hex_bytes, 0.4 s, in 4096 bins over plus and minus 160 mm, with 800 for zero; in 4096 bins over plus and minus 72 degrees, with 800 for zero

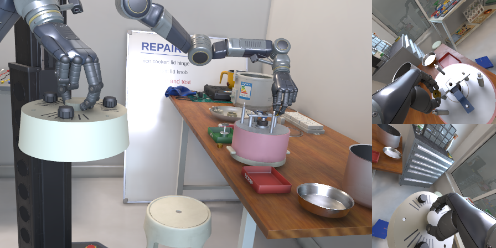R -189 154 632, 0 100 0, 89 0 -45, 32, tips 14 23 124, 24 70 125, 6 71 125, -10 43 56, -22 42 51. L 354 273 1221, 0 100 0, -9 -1 100, 17, tips 15 -30 124, 24 -62 125, 6 -63 125, -10 -40 66, -22 -39 59. Base. Camera 460, 2 28 96, 100 -9 0

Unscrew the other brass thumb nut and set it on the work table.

800800800800800800D3A8008008008008008008008008008008008008008008007FC81080C8027F96F8FEB8137817D87FC8467F17FA83E7E28017FB7BF8128007C8800800800
